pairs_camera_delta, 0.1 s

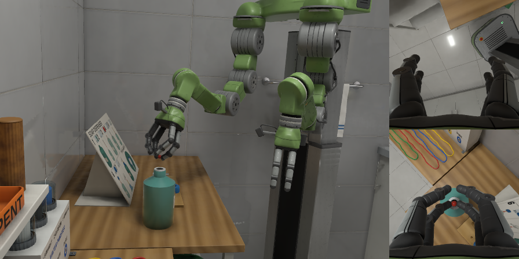R -113 72 1095, -34 90 -27, -83 -15 54, 8, tips 19 -12 146, 18 12 147, -18 12 147, -18 -13 147. L 244 138 1013, -12 98 16, 25 -12 96, 126, tips 18 74 147, 18 -74 147, -18 -74 147, -18 74 147. Base. Camera 1308, 5 -98 -20

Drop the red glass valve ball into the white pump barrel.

R: position x=+0 y=+1 z=+0 thumb thumb_x=+0 thumb_y=+0 thumb_z=+0 index index_x=+0 index_y=+0 index_z=+0 middle middle_x=+0 middle_y=-5 middle_z=-1 ring ring_x=+0 ring_y=+4 ring_z=-2 | L: position x=+0 y=+0 z=+0 rotation rx=-0.1 ry=+0.0 rz=+0.0 | base forward=+0 left=+0 turn_left=+0.0
